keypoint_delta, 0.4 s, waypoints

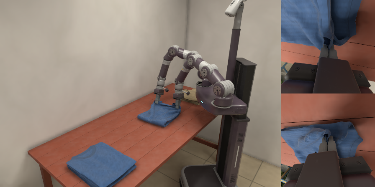R 137 818 1798, -19 95 -25, 59 31 75, 6. L 307 814 1685, -3 98 -17, 71 15 69, 6. Base. Camera 1690, -1 38 93, 100 2 0

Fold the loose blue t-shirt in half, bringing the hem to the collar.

R500499499497499496502502503 L500500499496499497503500503 B500500500
